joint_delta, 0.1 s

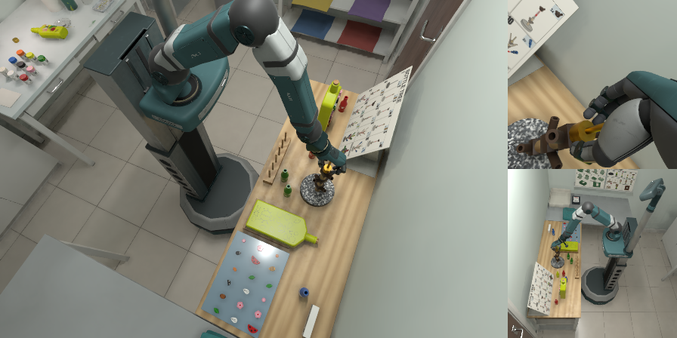R joints -2 47 113 -13 -5, 586 31 260, -7 -5 -100, 99 10 -8, 32, tips 15 23 124, 22 71 125, 4 70 125. Torso joints 858. Base. Camera 550 -421 1163, -21 35 -91, 91 41 -6

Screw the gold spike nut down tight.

R481502529425255501t500500500i500500500m500500501 B500500500
